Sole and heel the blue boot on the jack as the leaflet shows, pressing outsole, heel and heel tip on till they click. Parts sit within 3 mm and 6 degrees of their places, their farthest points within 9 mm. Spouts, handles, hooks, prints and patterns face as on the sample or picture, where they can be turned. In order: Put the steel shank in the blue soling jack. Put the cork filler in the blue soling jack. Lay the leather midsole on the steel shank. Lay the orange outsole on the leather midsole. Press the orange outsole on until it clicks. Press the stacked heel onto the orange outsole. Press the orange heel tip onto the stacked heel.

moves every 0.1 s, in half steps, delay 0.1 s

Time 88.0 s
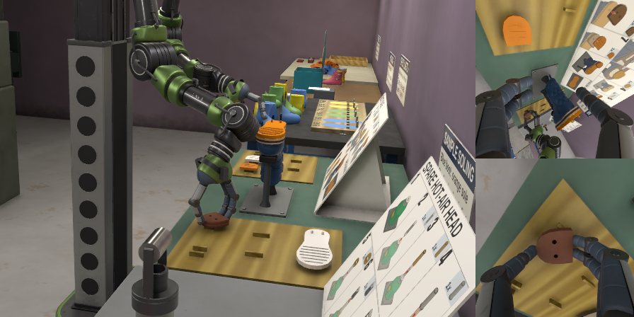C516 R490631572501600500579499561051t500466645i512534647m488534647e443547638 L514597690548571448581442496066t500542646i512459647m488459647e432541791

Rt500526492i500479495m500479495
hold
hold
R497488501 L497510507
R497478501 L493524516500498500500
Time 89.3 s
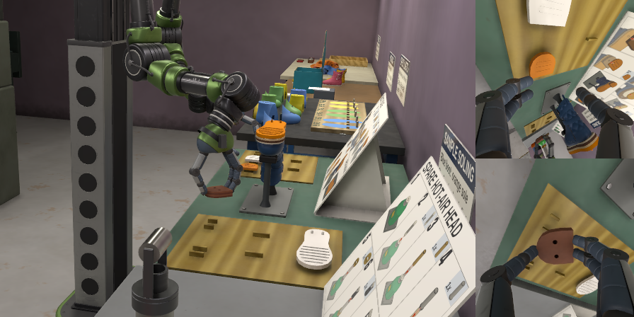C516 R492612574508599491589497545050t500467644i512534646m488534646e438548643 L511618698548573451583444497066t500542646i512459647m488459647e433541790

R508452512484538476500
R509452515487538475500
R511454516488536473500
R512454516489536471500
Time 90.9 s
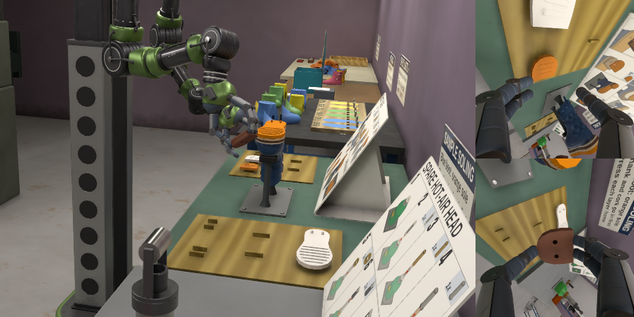C516 R505582586552573456572435477050t500467644i512534646m488534646e421548656 L511619699548573452583444497066t500542646i512459647m488459647e433542789

R530462541527526473500
R532462542531524474500
R531464544533524475500
R530466546535524476500
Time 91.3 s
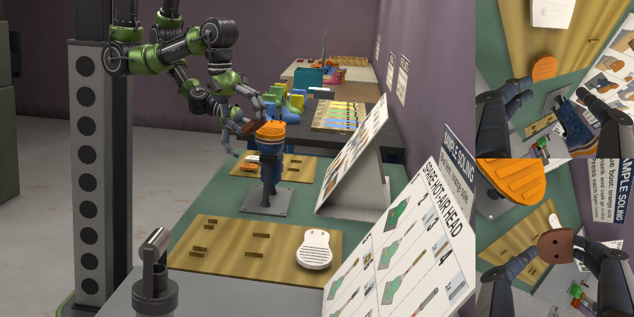C516 R510576593557571459556430456050t500467644i512534646m488534646e421548656 L511619699548573452583444497066t500542646i512459647m488459647e433542789

R531470549536524478500
R530472550536524478500
R530474552536522478500
R529476554536522477500
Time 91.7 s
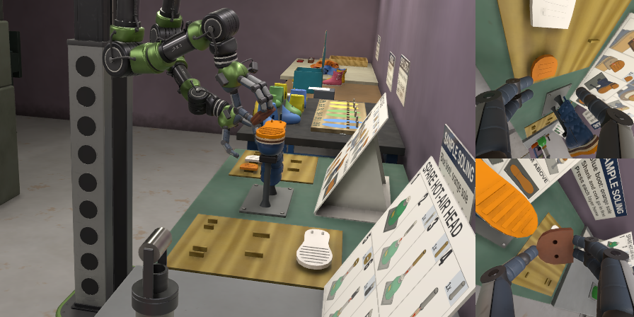C516 R516571601561571464539434435050t500467644i512534646m488534646e422548655 L511619699548573452583444497066t500542646i512459647m488459647e433542789

R527478558536522477500
R527482558537522479500
R525484559538522484500
R525486559539522491500
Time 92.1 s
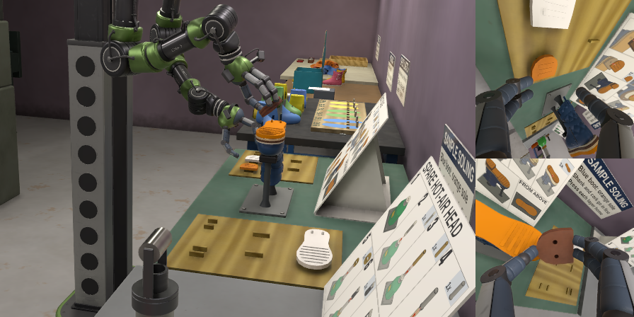C516 R521567611565570471522446419050t500467644i512534646m488534646e420548656 L511619699548573452583444497066t500542646i512459647m488459647e433542789

R523488558539522500500
R522490555541522507500
R519494552539522515500
R516496548537520521500
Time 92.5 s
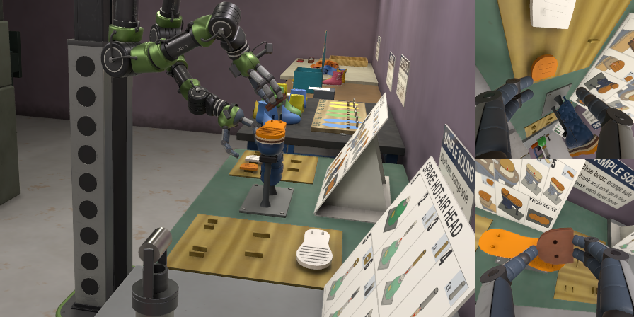C516 R525566621562576479510466407050t500467644i512534646m488534646e421548655 L511619699548573452583444497066t500542646i512459647m488459647e433542789

R515498546533520525500
R516498544529522528500
R514500543528522532500
R512502542525522533500t500525493i500478494m500478494
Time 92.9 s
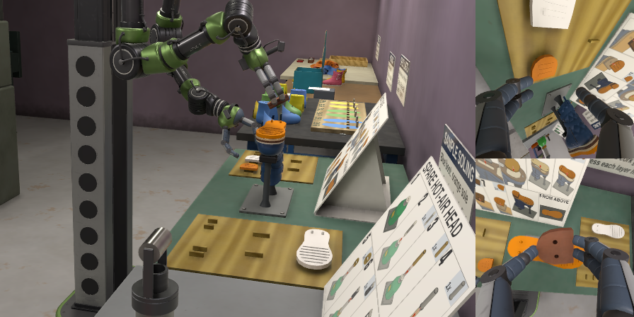C516 R528566629548587487501485401050t500467644i512534646m488534646e428549651 L511619699548573452583444497066t500542646i512459647m488459647e433542789

R510504542522522536500
R509508543519524537500
R510512546515522540500
R509518550513520541500
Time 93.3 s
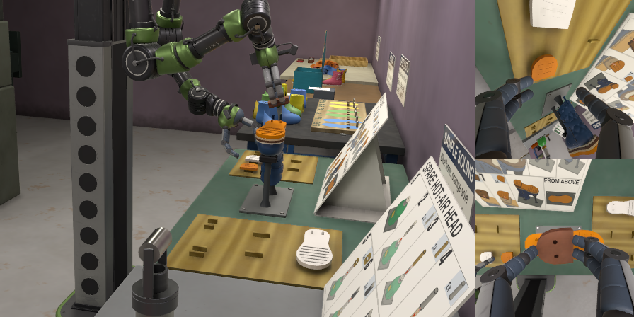C516 R529567636528596494489497401050t500467644i512534646m488534646e437548647 L511619699548573452583444497066t500542646i512459647m488459647e433542789

R507528549509516539500
R505536548506510536500
R502538536503506528500
R500534524503502519500
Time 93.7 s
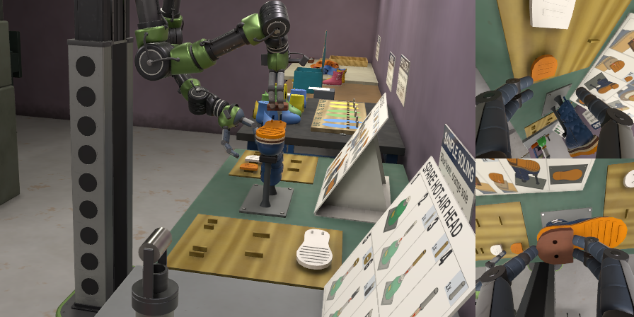C516 R530572644505600498481498402050t500467644i512534646m488534646e445547646 L511619699548573452583444497066t500542646i512459647m488459647e433542789

R499522513502500510500
hold
R497502501
hold
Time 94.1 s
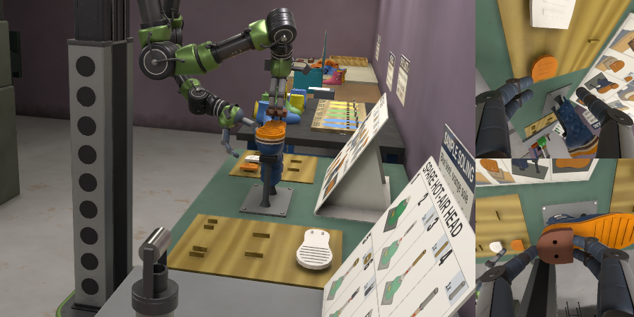C516 R530576646498600499481498402050t500467644i512534646m488534646e448547646 L511619699548573452583444497066t500542646i512459647m488459647e433542789

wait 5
R498500499 L498500499
R496500498
hold
hold
hold
R497506501497500501500
R497514501
R497518501
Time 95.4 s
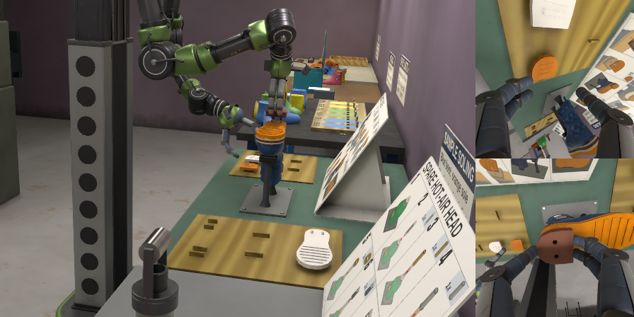C516 R530576646498600498481498402050t500467644i512534646m488534646e447547646 L511619699548573452583444497066t500542646i512459647m488459647e433542789

R497516501
R497514501
R497512501
R498510499
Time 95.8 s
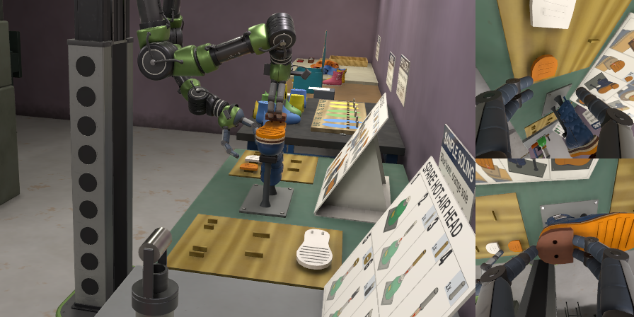C516 R530579646498600498481497402050t500467644i512534646m488534646e447547646 L511619699548573452583444497066t500542646i512459647m488459647e433542789

R498508499
hold
R497504501
L498498499
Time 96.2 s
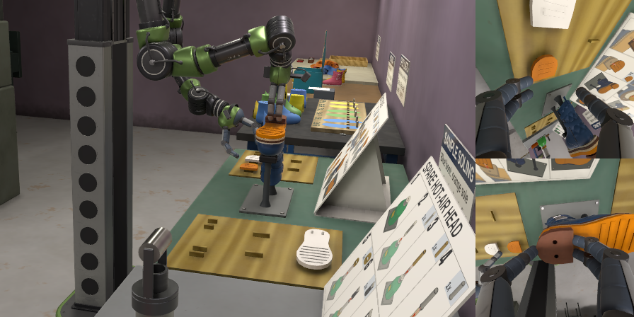C516 R530581646498600498481497402050t500467644i512534646m488534646e446547646 L511619699548573452583444497066t500542646i512459647m488459647e433542789

hold
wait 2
R498504499
R498508499
R498512499
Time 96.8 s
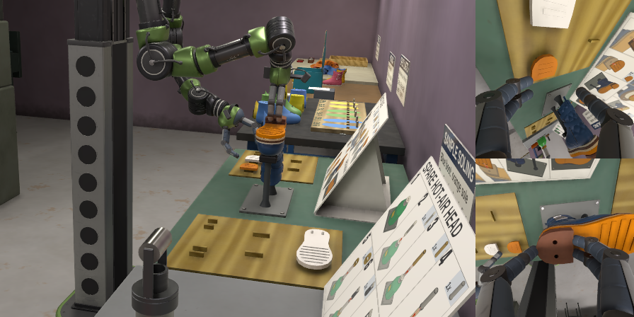C516 R530581646498600498481497402050t500467644i512534646m488533646e446547647 L511619698548573452583444497066t500542646i512459647m488459647e433542789

R497516501
R497520501t500524494
R498524499
R498528499t500526492i500479495m500479495
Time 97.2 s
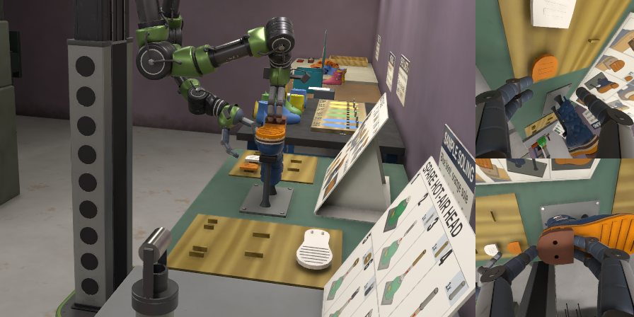C516 R530582646499600498481497402050t500467644i512534646m488534646e446547647 L510619699548573452583444497066t500542646i512459647m488459647e433542789

R498532499
R496532498
hold
R496522498
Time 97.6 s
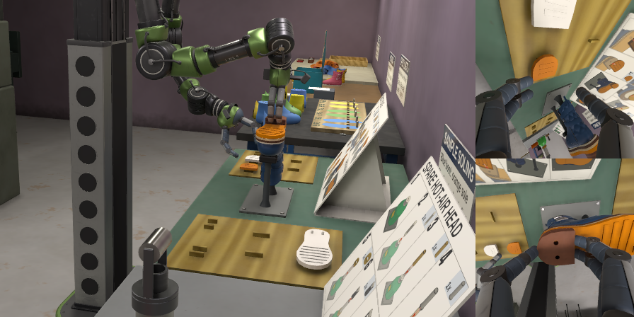C516 R530582646499600497481497402049t500468643i512535645m488535645e446547647 L510619699548573452583444497066t500542646i512459647m488459647e433542789

R496514498
R496510498
R496504498t500518496i500483498m500483498
R496502498t500506499i500494500m500494500
R496500498t500499500i500501500m500501500
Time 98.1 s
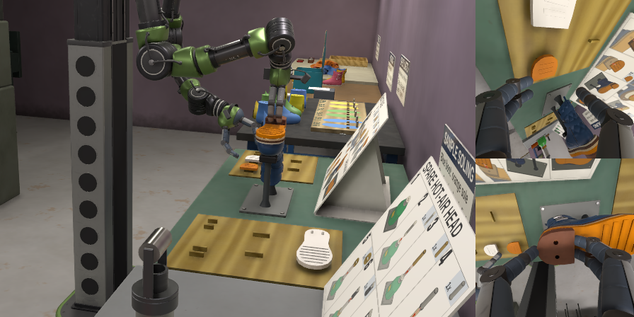C516 R530582646498600497481497402050t500468644i512535646m488535646e446547647 L511619699548573452583444497066t500542646i512459647m488459647e433542789

R496500498t500498500i500502500m500502500
R496498498t500498500i500503500m500503500
Rt500498500i500503500m500503500
Rt500498500i500502500m500502500
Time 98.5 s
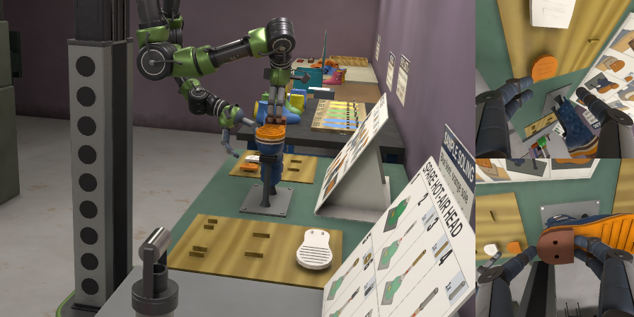C516 R530582646498600498481497402056t500465644i512538646m488538646e446547647 L511619698548573452583444497066t500542646i512459647m488459647e433542789

hold
hold
R497486501t500498500
R498472499501500498500t500497501 L500500500
R498448499501500494500 L501502498503500503500
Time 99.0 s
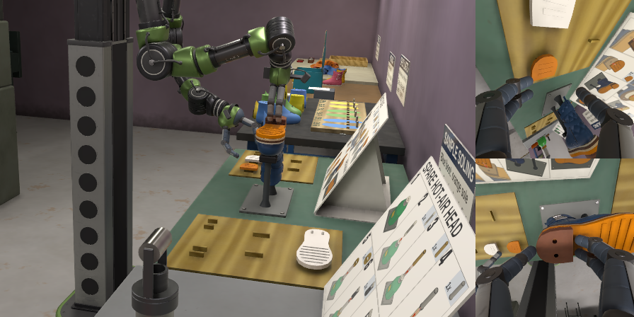C516 R530581646498600498481497402059t500462644i512539646m488539646e446547646 L511619698548573452583444497066t500542646i512459647m488459647e433542789

R495432496499500487500t500498501 L504506495506500507500
R483414484498504475500i500501501 L505508493514498513500
R471406467499510467500t500496501i500504501m500504501 L506510492520498520500
R456410450497516462500t500491501i500509501m500510501 L507510490526500526500
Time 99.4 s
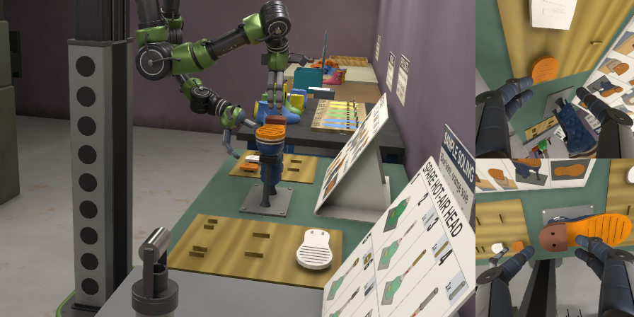C516 R529569645507600497480499402063t500460645i512540646m488539646e445547646 L512620698544578455585448495066t500542646i512459647m488459647e433542788

R449422436497520462500i500508500 L508512491530500531500
R444438429495522461500 L510512487531502533500
R443452427493524462500 L509514489533502534500
R440462423492528464500 L507514488533502534500
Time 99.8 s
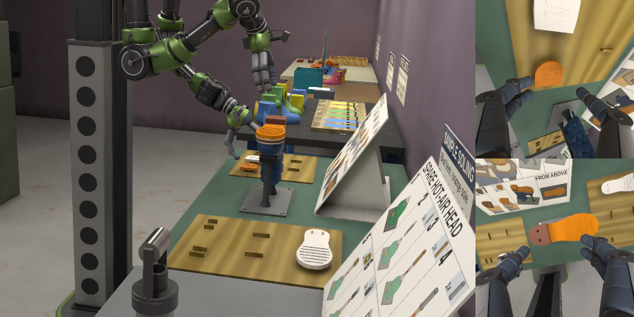C516 R522556634529595493469503405079t500451646i512548647m488548647e434549648 L513623697530590470593465488067t500542646i512459647m488459647e435544782

R438468418490530467500 L507516490533500534500
R431474409492536474500 L506516492533500534500
R427480403493540482500 L505516493531500533500
R423488396496544489500 L502516495527502529500
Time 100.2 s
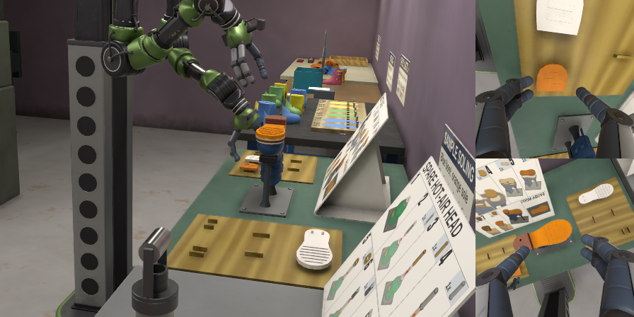C516 R511551620544588483453506412080t500451646i512548647m488548647e420548656 L514626695512599488598486483067t500542646i512459647m488459647e440547772

R422496394498544495500 L502518496523502523500
R423506392498546499500 L501524498
R423514392498546499500 L500528500
R424524395495546496500 L497526501
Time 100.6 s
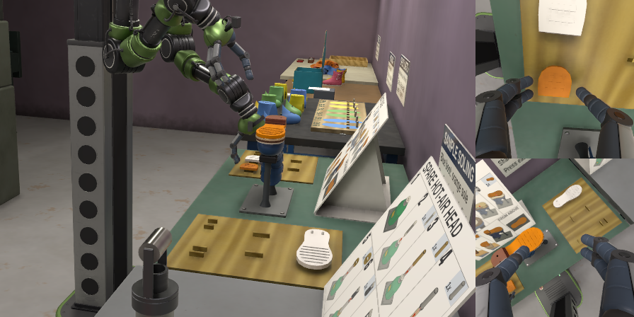C516 R499551602541586471433507426080t500451646i512548647m488548647e419547664 L514629695499600500598501482067t500542646i512459647m488459647e446548764

R426532400491544492500 L500520500t500496500i500504500m500504500
R428546405484540486500 Lt500495500i500505500m500505500
R431558409480538485500 L499504502500500500500t500495500i500505500m500505500
R437578415477534483500 Lt500495500i500505500m500505500
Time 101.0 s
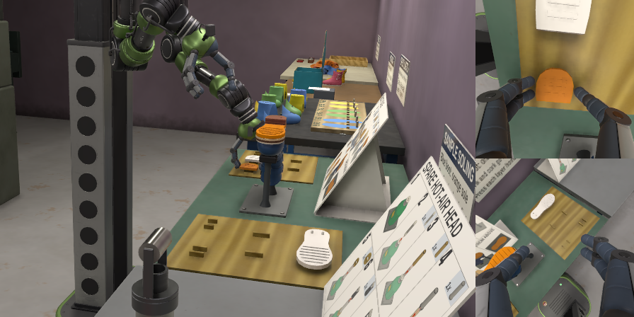C516 R486556584537582457417508444080t500451646i512548647m488548647e421546671 L515633695499600500598501482059t500539646i512462647m488462647e448548762

R443592425477530483500 Lt500495500i500505500m500505500
R457600444480522487500 Lt500499500i500505500m500505500
R469596462486516492500 Lt500498500i500501500m500501500
R482578481491510496500 Lt500495499i500503499m500503499
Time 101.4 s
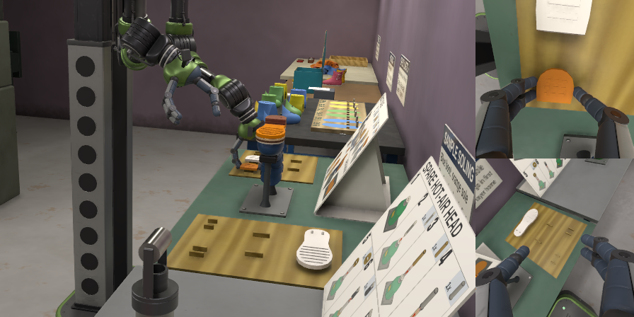C516 R478570572536573442410510457080t500451646i512548647m488548647e423543680 L514633695499600500598501482054t500537646i512466647m488466647e448548762

R491556492 Lt500493498
R496532498 Lt500494499i500504499m500504499
hold
Lm500505500
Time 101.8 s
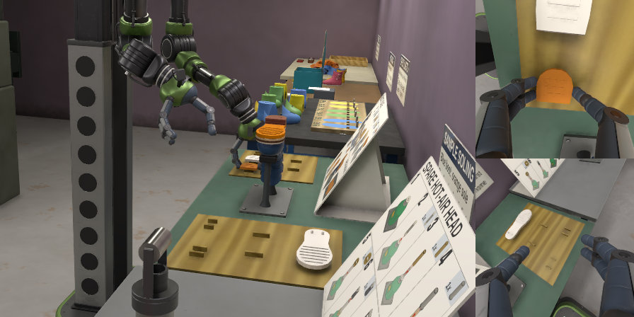C516 R476579570535571439409510460080t500451646i512548647m488548647e424543682 L514633695499600500598501482051t500534645i512466646m488465646e448548762

hold
hold
hold
L498490499
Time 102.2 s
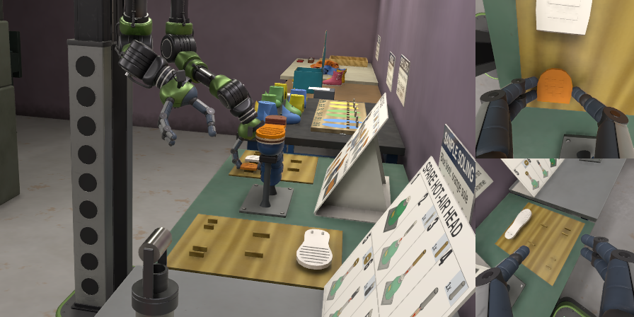C516 R476580570535571439409510460080t500451646i512548647m488548647e424543682 L514633695499600500598501482050t500534645i512467646m488467647e448548762

L498478499
L498464499
L500452500t500495499i500504500m500504499
L499430497497498497500
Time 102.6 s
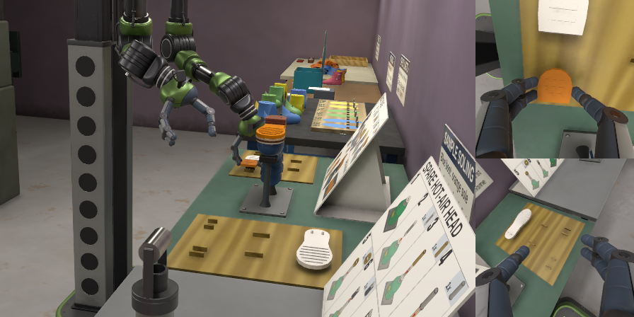C516 R476580570535571439409510460080t500451646i512548647m488548647e424543682 L514629695499600500598501482049t500533645i512467646m488467647e447548763

L501410494492498492500
L502390486485498485500
L505380478478496480500
L508376466475496476500
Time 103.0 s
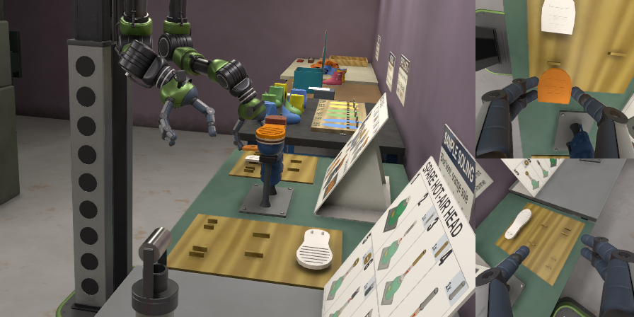C516 R476580570535571439409510460080t500451646i512548647m488548647e424543682 L515614693504600495598495483048t500533645i512468646m488468646e444548767

L511378455477498477500
L516384444481500483500
L519392432
L524398421
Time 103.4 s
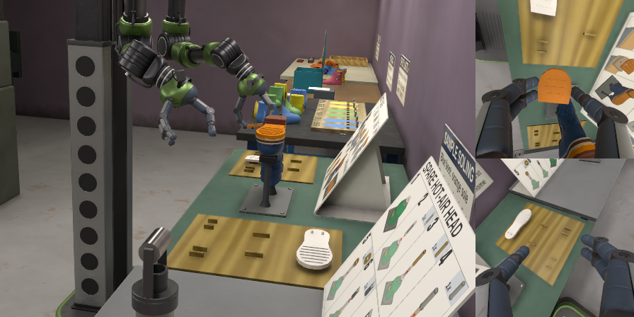C516 R476580570535571439409510460080t500451646i512548647m488548647e424543682 L517594685516597482597481485047t500532645i512468646m488468646e443548770

L528406412503502503500
L532416403510502511500
L535426395520502520500
L536438387525502522500
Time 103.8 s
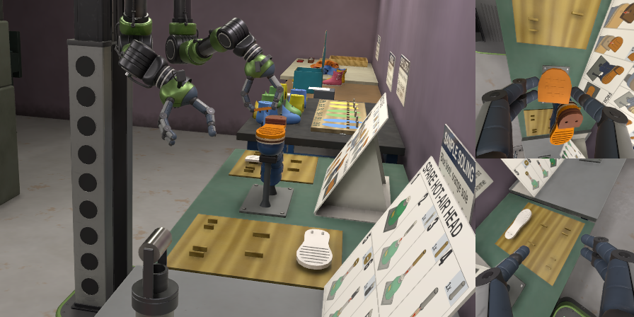C516 R476580570535571439409510460080t500451646i512548647m488548647e424543682 L522579670513598484598484485047t500532645i512468646m488468646e452549756

L536450383527502523500
L533470390524502519500
L529488404518502514500
L520506434
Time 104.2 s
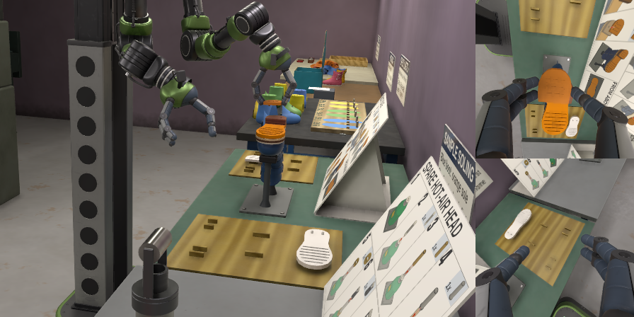C516 R476580570535571439409510460080t500451646i512548647m488548647e424543682 L528572651501600499598499482047t500532645i512468646m488468646e468542729

L510516463
L504516486
hold
hold
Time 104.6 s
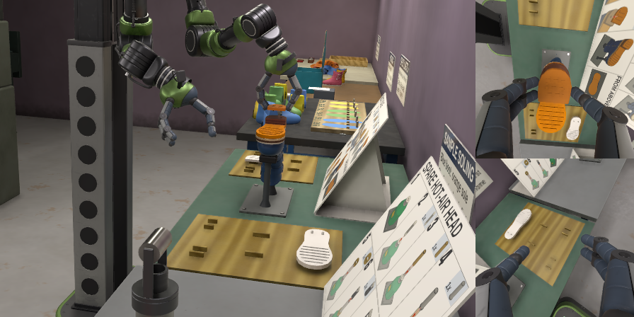C516 R476580570535571439409510460080t500451646i512548647m488548647e424543682 L530574644499600502598502482047t500532645i512468646m488468646e472538720

hold
hold
hold
hold
hold
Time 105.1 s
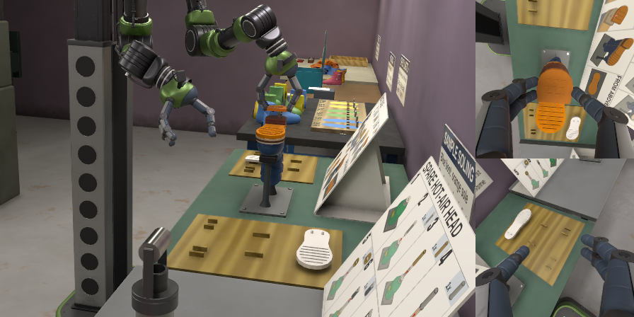C516 R476580570535571439409510460080t500451646i512548647m488548647e424543682 L530574644499600502598501482050t500534645i512467647m488466646e472538720

hold
L498498504
L498498505
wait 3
L497504503502500501500
L497510503
